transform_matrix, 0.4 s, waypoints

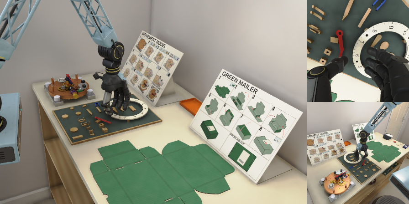R 561 251 69, 6 2 -100, 74 67 5, 45, tips 0 -38 176, 30 31 178, 0 31 178, -30 31 178. Base. Camera 290 -1028 804, 29 83 -47, 95 -31 5
matrix: -0.668 0.742 0.056 0.561 0.744 0.668 0.020 0.251 -0.023 0.055 -0.998 0.069; gripper: 0.045; thumb: 0.000 -0.038 0.176; index: 0.030 0.031 0.178; middle: 0.000 0.031 0.178; ring: -0.030 0.031 0.178
base: 0.000 0.000 0.000

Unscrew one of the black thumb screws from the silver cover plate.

matrix: -0.668 0.743 0.045 0.561 0.744 0.668 0.017 0.251 -0.017 0.045 -0.999 0.088; gripper: 0.041; thumb: 0.000 -0.033 0.175; index: 0.030 0.030 0.178
